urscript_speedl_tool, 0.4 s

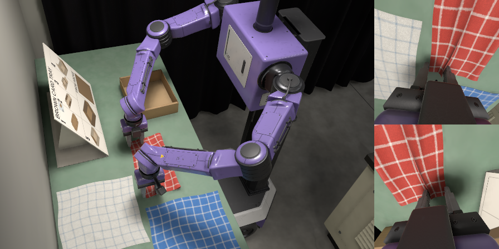R -131 1167 917, 0 100 1, -95 1 -33, 40. L -58 1168 692, 0 100 0, 94 0 33, 40. Base. Camera 1185, 5 75 66, 100 -7 0

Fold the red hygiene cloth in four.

speedl(in_tool([-0.001, 0.061, -0.025, 0.00, 0.00, 0.00]), a=5) # right
rq_move(147) # right
speedl(in_tool([0.000, -0.056, -0.025, 0.00, 0.00, 0.00]), a=5) # left
rq_move(147) # left
set_base([0.000, 0.000, 0.000])
